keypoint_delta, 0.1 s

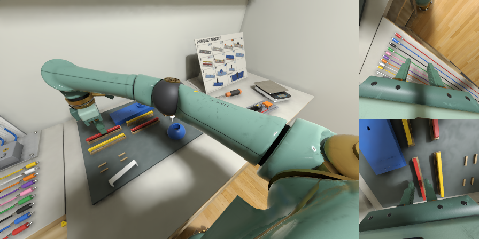R -304 351 313, 1 100 1, 60 0 -80, 26. L -470 246 -44, 0 100 1, -51 1 -86, 43. Base. Head -37 44. Camera 404, 0 70 72, 100 0 0

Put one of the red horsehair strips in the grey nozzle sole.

R502514498499499501499499501 L500500500 B500500500
